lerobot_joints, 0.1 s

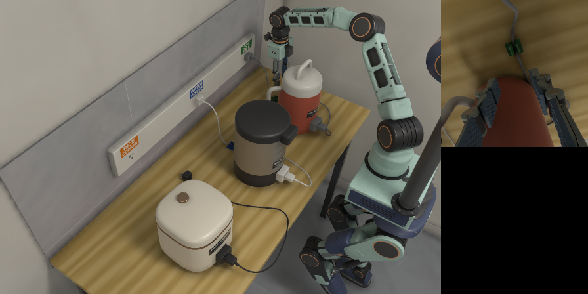R joints 40 49 36 70 -29 77 1, 567 -215 135, -12 0 -99, -9 -100 1, 47. Torso joints 316. Base. Camera -54 1143 1273, 39 -57 -73, -82 -57 1
{"j1.pos": 40.3, "j2.pos": 49.2, "j3.pos": 36.0, "j4.pos": 69.5, "j5.pos": -28.9, "j6.pos": 76.7, "j7.pos": 0.8, "grip.pos": 34, "t1.pos": 315.9, "forward.pos": 0.0, "left.pos": 0.0, "turn_left.pos": 0.0}

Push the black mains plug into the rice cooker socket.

{"j1.pos": 36.3, "j2.pos": 48.3, "j3.pos": 36.4, "j4.pos": 64.8, "j5.pos": -27.4, "j6.pos": 82.0, "j7.pos": 2.5, "grip.pos": 34, "t1.pos": 315.9, "forward.pos": 0.1, "left.pos": 0.0, "turn_left.pos": 0.0}
